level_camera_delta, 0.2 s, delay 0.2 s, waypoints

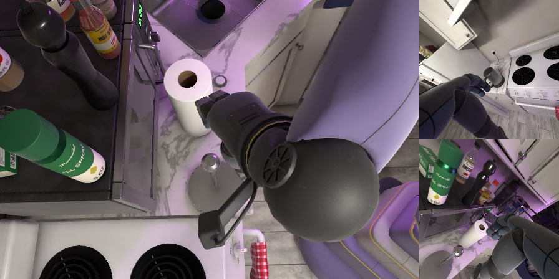R 4 384 117, 0 100 1, -43 -1 90, 64, tips 17 0 106, 26 80 107, 7 80 107. L 304 289 -260, 0 100 0, 69 0 72, 83, tips 17 11 104, 26 -92 107, 7 -92 107. Camera 800, -5 95 30, 100 5 0

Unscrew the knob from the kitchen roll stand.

R475565505500543500499t500501500 L500500500500500500500
